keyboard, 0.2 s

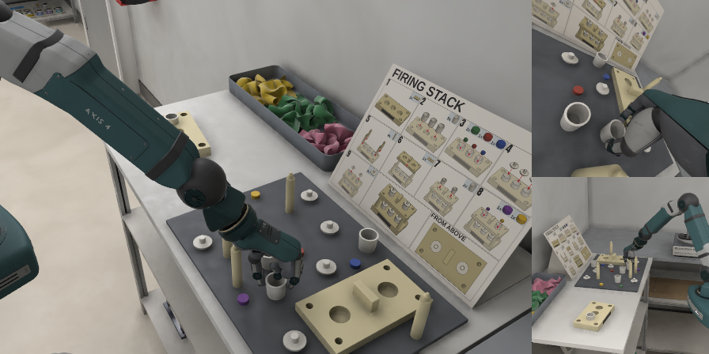R 19 646 587, 0 100 0, 99 0 -15, 20, tips 15 21 125, 15 68 126, 6 44 74. Base. Camera 688, 0 59 81, 100 0 0

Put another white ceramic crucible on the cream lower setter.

> a1 r8 x15 thumb 0 5 -1 index 0 -4 -1 middle 0 0 -2
